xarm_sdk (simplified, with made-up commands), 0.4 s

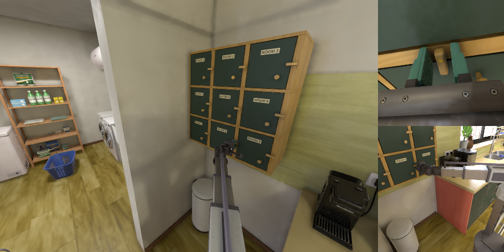R 510 -704 1217, 8 -100 -1, 0 1 -100, 30. Base. Camera 28 112 1672, 74 -59 -33, -63 -78 0
arm.set_servo_cartesian([510.3, -703.8, 1217.4, -90.5, -0.2, -175.6])
arm.set_gripper_position(267)
base.move(0.0, 0.0, 0.0)

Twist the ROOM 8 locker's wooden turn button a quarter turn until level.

arm.set_servo_cartesian([508.1, -675.0, 1217.2, -90.5, -0.1, -175.6])
base.move(-0.2, 0.0, 0.0)
